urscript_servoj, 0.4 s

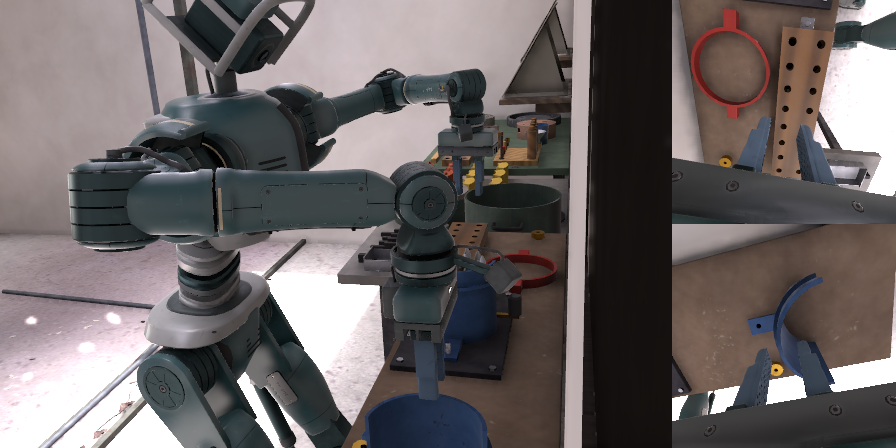R joints 121 68 -123 98 -80 84 26, 447 -397 148, 1 0 -100, 1 -100 0, 30. L joints 101 69 -92 117 -83 96 -49, 391 302 171, 0 1 -100, -99 14 0, 30. Torso joints 406. Base. Camera 585 -1039 540, -33 90 -30, 94 32 -8
servoj([2.1102, 1.1930, -2.1406, 1.7118, -1.3974, 1.4732, 0.4496]) # right
rq_move(186) # right
servoj([1.7702, 1.2002, -1.6054, 2.0387, -1.4411, 1.6777, -0.8633]) # left
rq_move(186) # left
set_torso([0.406])
set_base([0.000, 0.000, 0.0000])

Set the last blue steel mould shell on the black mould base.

servoj([2.0590, 1.1920, -2.1511, 1.7321, -1.4248, 1.4148, 0.4718]) # right
